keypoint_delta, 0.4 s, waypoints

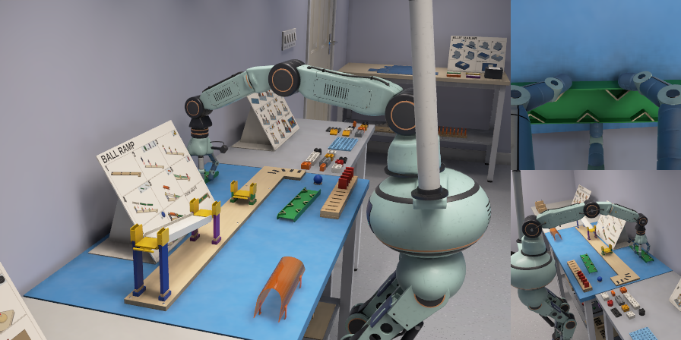R -177 656 1984, 1 100 -1, -79 0 -61, 66, tips 0 -39 146, 34 17 146, -39 23 147. Base. Camera 679, 0 30 95, 100 -2 0

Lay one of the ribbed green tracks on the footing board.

R504424496487501492511501510t500505499i493501499m512492498 B500500500
